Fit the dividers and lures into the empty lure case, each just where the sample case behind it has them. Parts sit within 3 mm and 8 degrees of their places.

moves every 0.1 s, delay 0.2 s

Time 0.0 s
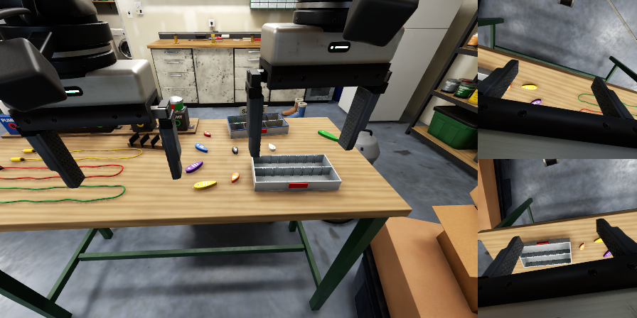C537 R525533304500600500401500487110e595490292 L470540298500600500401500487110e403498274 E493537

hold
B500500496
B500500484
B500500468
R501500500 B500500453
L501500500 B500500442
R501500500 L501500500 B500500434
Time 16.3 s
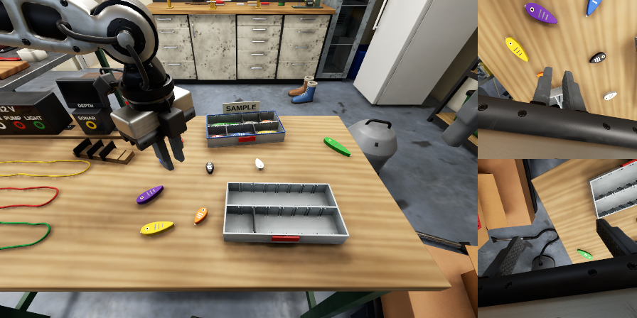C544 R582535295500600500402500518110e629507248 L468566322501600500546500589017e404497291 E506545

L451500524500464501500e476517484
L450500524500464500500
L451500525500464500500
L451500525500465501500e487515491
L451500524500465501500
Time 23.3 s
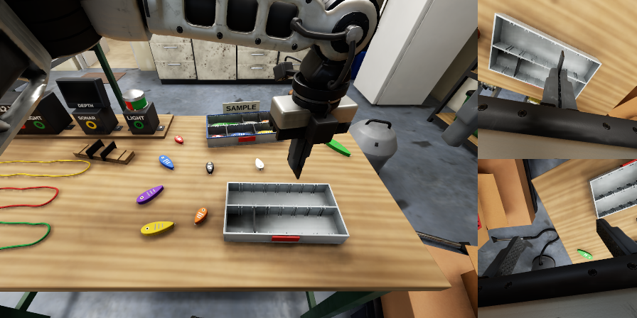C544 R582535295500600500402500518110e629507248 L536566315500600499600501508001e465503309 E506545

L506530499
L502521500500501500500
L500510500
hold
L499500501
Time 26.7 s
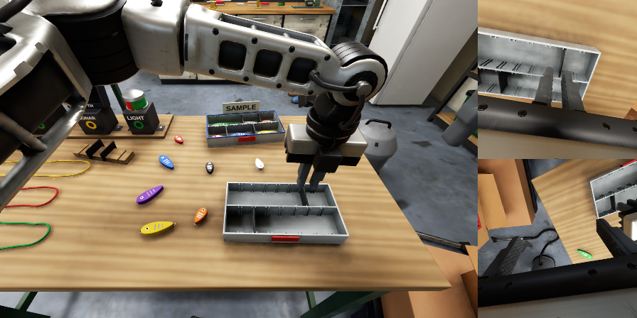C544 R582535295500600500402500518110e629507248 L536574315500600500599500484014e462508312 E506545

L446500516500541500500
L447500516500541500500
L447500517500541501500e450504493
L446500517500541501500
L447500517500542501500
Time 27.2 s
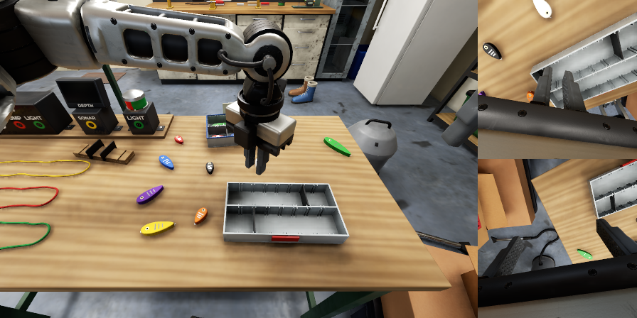C544 R582535295500600500402500518110e629507248 L508572323501600500563500422017e434510311 E506545

L447501517500542500500
L447501517500541500500
L447500517500541501500
L447500517500542501500
L447500517500542500500e468506478
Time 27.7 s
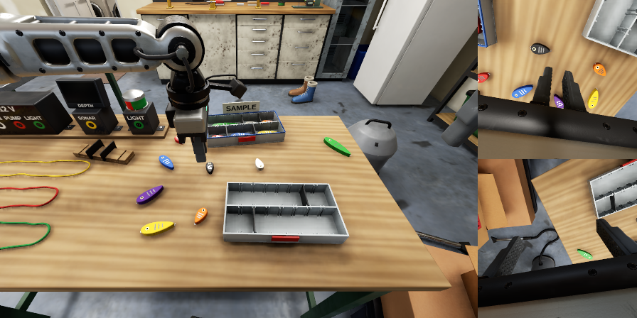C544 R582535295500600500402500518110e629507247 L479573332501600500493500400017e410515303 E506545

L446500517500542500500e472504478
L446500517500541501500
L447500517500541501500
L447500517500542500500
L447500517501542500500
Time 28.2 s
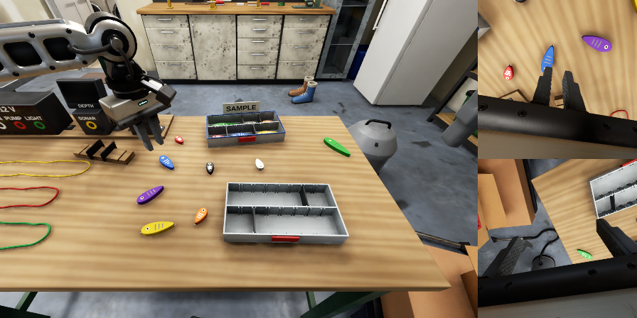C544 R582535295500600500402500518110e629507248 L450573342500600500426500433017e396519292 E506545

L447500517501542501500
L449501516500540501500
L457508513500534500500
L468515510500526500500
L482516506501515501500
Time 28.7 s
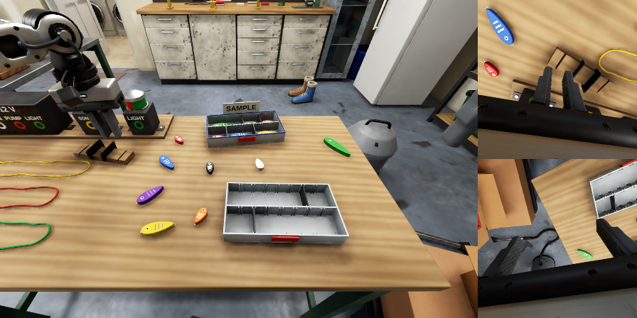C544 R582535295500600500402500518110e629507247 L422573350501600500400501500017e390522285 E506545

L493514503501506501500
L499508501
hold
hold
hold
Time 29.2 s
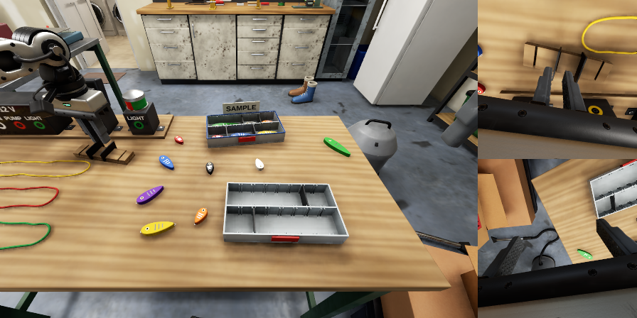C544 R582535295500600500402500518110e629507248 L415580352500600500402500519017e390524285 E506545

L501506500500502500500e501497501
L501512501499504500500
L501516501499504500500
L501517500500502500500
L501513500
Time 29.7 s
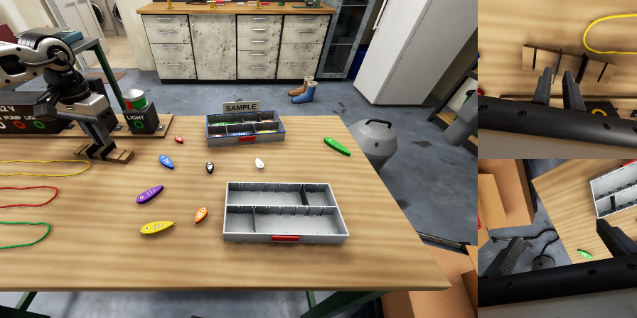C544 R582535295500600500402500518110e629507248 L416584353500600499403500523017e390524286 E506545

L500509500
hold
hold
L500500500500500500483
hold
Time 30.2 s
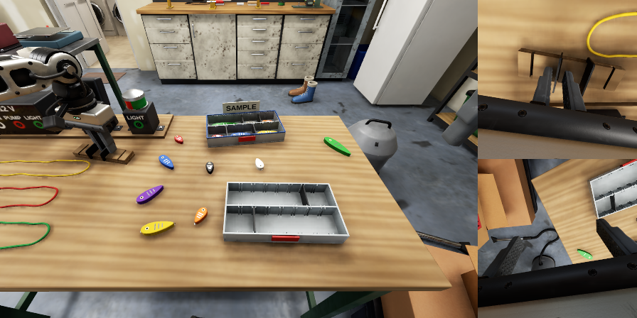C544 R582535295500600500402500518110e629507248 L416588353500600500403500523017e390525286 E506545

hold
hold
hold
hold
L500494500
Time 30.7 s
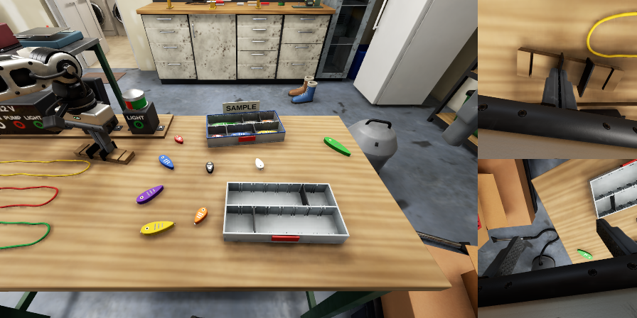C544 R582535295500600500402500518110e629507248 L416588353500600500403500523001e390525286 E506545

L500488500
L501478500
L503470499
L515469494500499500500
L530473489500498500500
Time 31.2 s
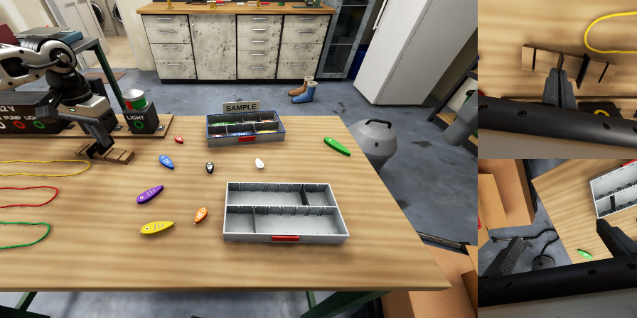C544 R582535295500600500402500518110e629507248 L417579353500600500403500524001e390523285 E506545

L545484485500498500500
L552494483500497500500
L555499481500497500500e511495513
L556501481500497500500e515493516
L556501481499497500500
